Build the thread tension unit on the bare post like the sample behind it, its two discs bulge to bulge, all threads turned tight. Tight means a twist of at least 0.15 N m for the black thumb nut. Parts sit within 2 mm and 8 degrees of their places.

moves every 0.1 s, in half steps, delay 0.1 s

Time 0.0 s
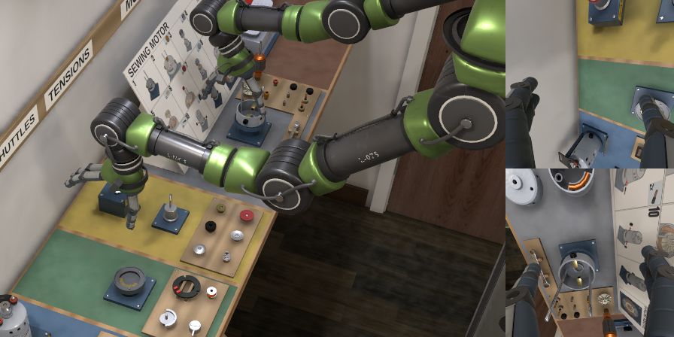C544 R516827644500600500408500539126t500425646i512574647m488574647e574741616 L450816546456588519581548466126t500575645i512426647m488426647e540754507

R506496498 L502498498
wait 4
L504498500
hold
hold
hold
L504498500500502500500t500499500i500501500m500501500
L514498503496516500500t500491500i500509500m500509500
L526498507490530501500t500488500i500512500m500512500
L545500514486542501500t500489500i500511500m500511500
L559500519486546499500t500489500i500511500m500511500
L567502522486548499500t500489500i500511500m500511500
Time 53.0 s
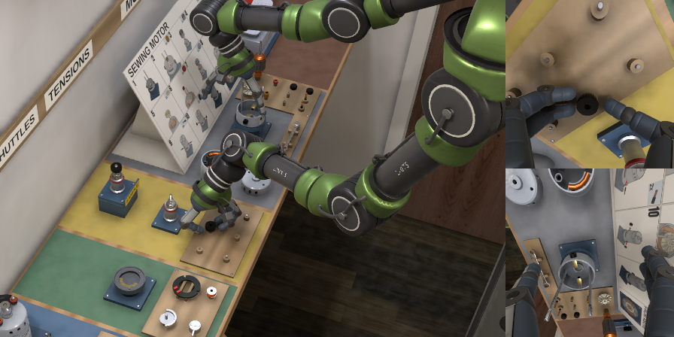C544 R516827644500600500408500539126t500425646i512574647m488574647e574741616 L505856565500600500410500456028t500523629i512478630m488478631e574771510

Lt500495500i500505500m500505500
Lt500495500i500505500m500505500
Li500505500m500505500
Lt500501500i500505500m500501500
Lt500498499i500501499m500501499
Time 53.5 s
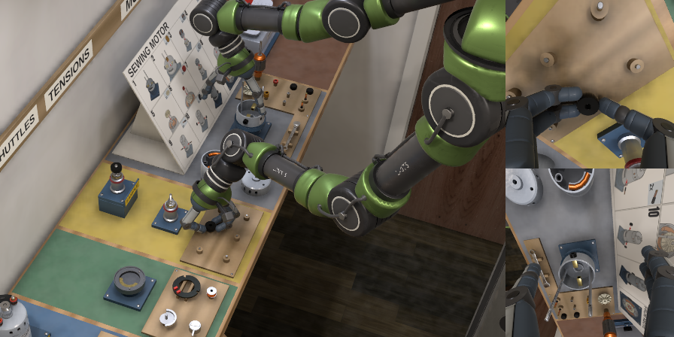C544 R516827644500600500408500539126t500425646i512574647m488574647e574741616 L505856565500600500410500456018t500518630i512484631m488483631e574771510

Lt500494497i500503498m500504498
Lt500489494i500505496m500507496
Li500506497
Lt500491495i500507497m500508497
L502494498m500508497
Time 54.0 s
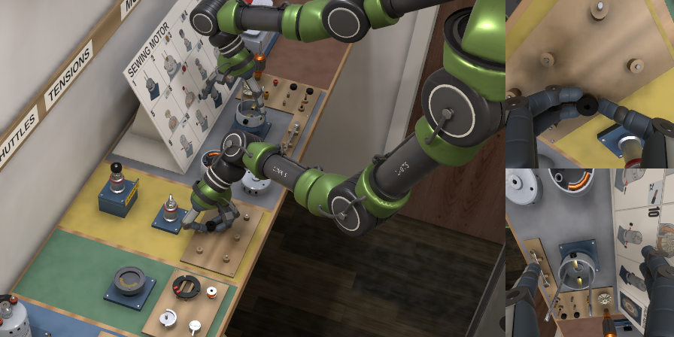C544 R516827644500600500408500539126t500425646i512574647m488574647e574741616 L505856565500600500410500456015t500516628i512484630m488483630e574771510

L502490498
L502484498
L502476498
L502466498
L494452502
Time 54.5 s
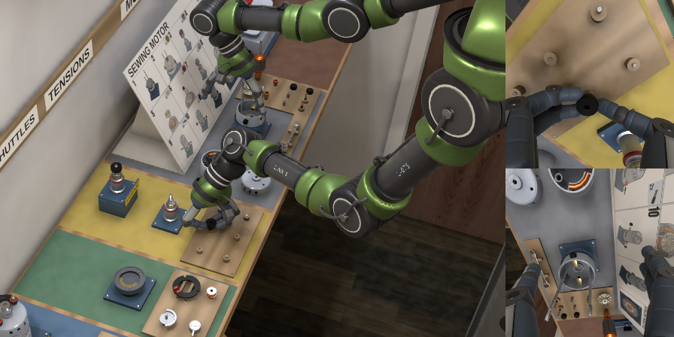C544 R516827644500600500408500539126t500425646i512574647m488574647e574741616 L505852565500600500410500456015t500516628i512484630m488484630e575772509

L484438505
L461428512
L437426521
L419432526
L413446529
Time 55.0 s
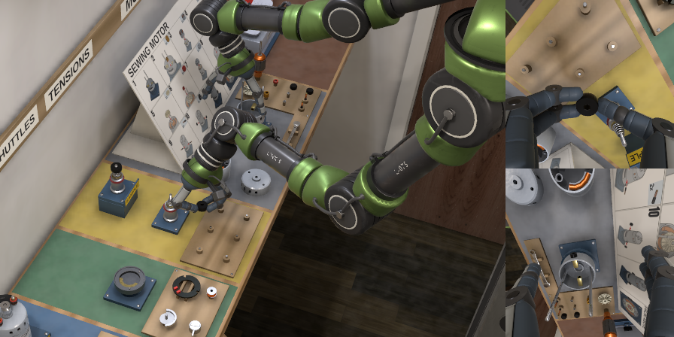C544 R517827643500600500408500539126t500425646i512574647m488574647e574740616 L498841567500600500410500456015t500516628i512484630m488484630e573770511

L419466526
L433486522
L453500515
L472508508
hold
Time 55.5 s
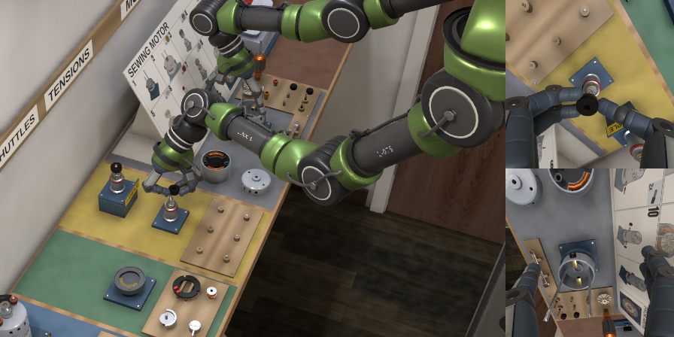C544 R516827644500600500408500539126t500425646i512574647m488574647e574741616 L483836572501600500410501456015t500516628i512484630m488484630e559761521

L496504500
hold
hold
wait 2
L502500498
L502504498t500492497m500509496
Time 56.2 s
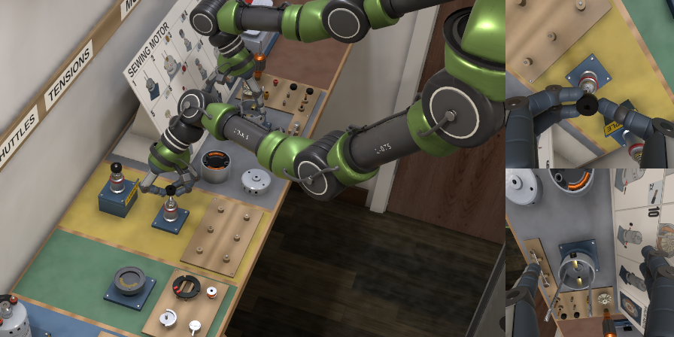C544 R516827644500600500408500539126t500425646i512574647m488574647e574741616 L482837573500600500410500456015t500516628i512484630m488484630e558760522

L502508498
L502510498
L502512498
L502512498
L502512498
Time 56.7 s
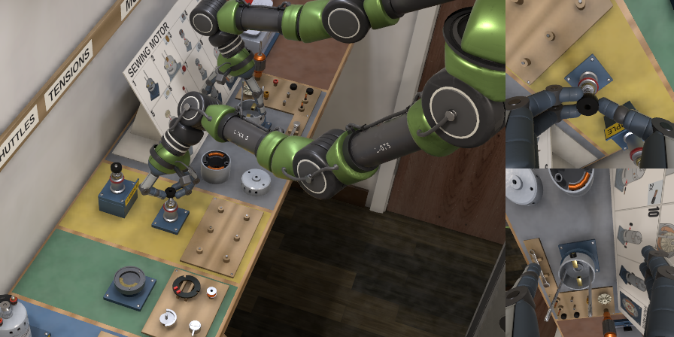C544 R516827644500600500408500539126t500425646i512574647m488574647e574741616 L482839573501600500410501456015t500516629i512484630m488484630e558759522

L502510498
hold
L502502498
hold
hold
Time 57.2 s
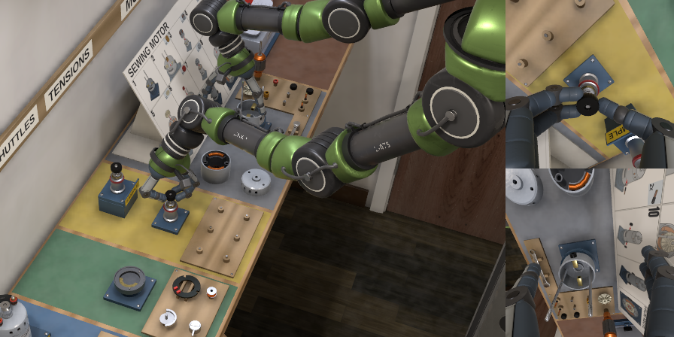C544 R516827643500600500408500539126t500425646i512574647m488574647e574741616 L482841573500600500410500456015t500516629i512484630m488484630e557759523

Lt500494497i500505498m500506497
Lt500498499i500502499m500502499
Lt500501500i500499500m500499500
Lt500502500i500498500m500498500
Lt500503500i500497500m500497500
Lt500505500i500495500m500496500
Lt500508500i500492500m500492500
Lt500506500i500494500m500494500
hold
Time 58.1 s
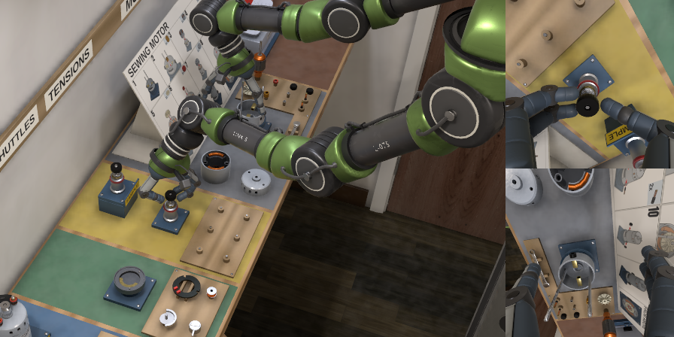C544 R516827644500600500408500539126t500425646i512574647m488574647e574741616 L482841573500600500410501456030t500524629i512477630m488477630e557759523

hold
L504498500
L511496513
L522494529
L532494540
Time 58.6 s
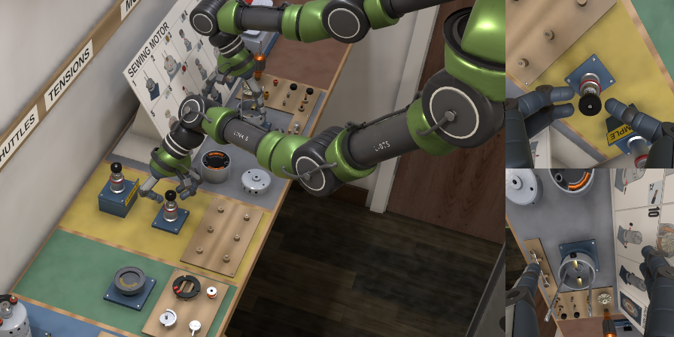C544 R516827644500600500408500539126t500425646i512574647m488574647e574741616 L483841575500600500410500456034t500526629i512475630m488475630e558758524

L540496542500498500500
L554498531t500498500i500500501
L565500512t500494499
L561500485
L542498464t500496499
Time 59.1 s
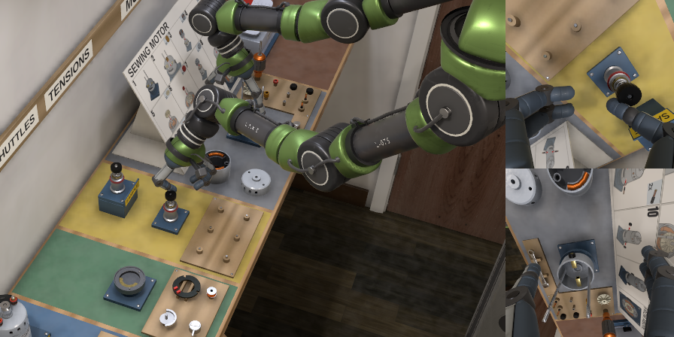C544 R516827644500600500408501539126t500425646i512574647m488574647e574741616 L493841581500600500410500456034t500526630i512475631m488475630e563761524

L509500449
L479500449
L454500462t500501500
L443500483t500504501
L445500511t500507503
